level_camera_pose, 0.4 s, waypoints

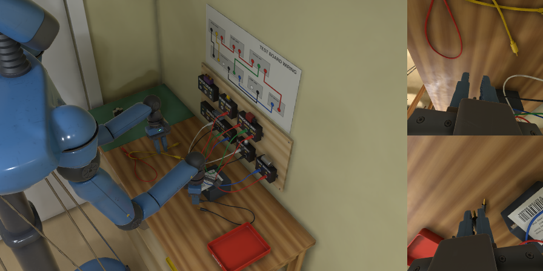R -26 1346 1076, 0 100 1, 9 -1 100, 10. L -180 1318 1333, 14 96 -26, 88 0 48, 22. Base. Camera 1437, 0 68 73, 100 0 0
R493837519500600501509499600010 L455830583514596474588500548022 B500500500

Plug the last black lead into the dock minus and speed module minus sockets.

R493830519489599504532499595000
